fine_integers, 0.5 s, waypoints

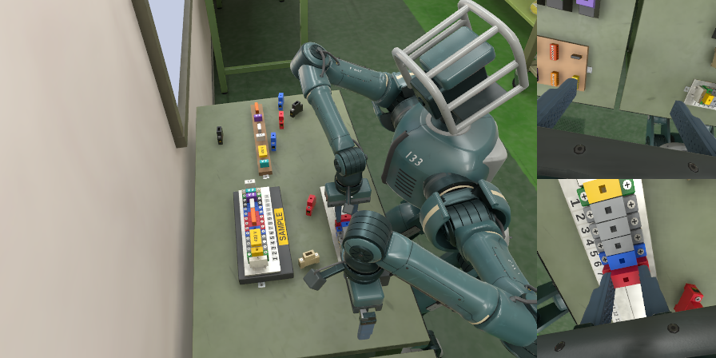R 268 43 68, -1 0 -100, 100 1 -1, 29. L 338 401 279, 0 -1 -100, -1 -100 1, 110. Base. Camera 481 772 1028, -1 -68 -73, -99 9 -7
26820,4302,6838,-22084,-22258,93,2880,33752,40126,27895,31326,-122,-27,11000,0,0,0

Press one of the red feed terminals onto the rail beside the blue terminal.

26869,4487,4709,-22081,-22252,78,1880,33769,40140,27909,31324,-121,-26,11000,1,-11,-1
